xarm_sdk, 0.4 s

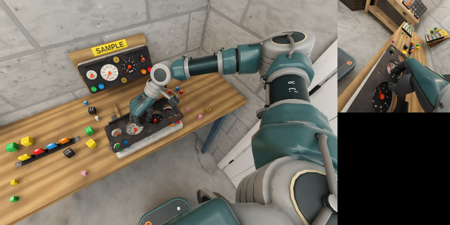R 449 -80 79, 1 0 -100, -7 100 0, 14, tips 15 33 124, 24 62 125, 6 63 125, -10 42 56, -22 42 51. Base. Camera 119 -35 599, 51 -24 -82, -43 -90 0
arm.set_servo_cartesian([449.4, -80.3, 79.4, -179.8, 0.3, -176.0])
arm.set_gripper_position(125)
arm.move_thumb(14.8, 33.0, 124.1)
arm.move_index(23.6, 61.7, 125.4)
arm.move_middle(6.3, 62.6, 124.9)
arm.move_ring(-9.6, 42.1, 56.2)
arm.move_little(-22.0, 41.8, 50.8)
base.move(0.0, 0.0, 0.0)

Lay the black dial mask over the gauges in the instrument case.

arm.set_servo_cartesian([447.7, -81.2, 73.5, -181.3, 1.5, -177.4])
arm.set_gripper_position(1)
arm.move_thumb(15.9, 45.4, 120.9)
arm.move_index(22.7, 55.4, 123.8)
arm.move_middle(5.9, 56.9, 122.4)
arm.move_ring(-9.7, 42.2, 56.1)
arm.move_little(-21.3, 41.0, 51.3)
base.move(0.0, 0.1, 0.0)
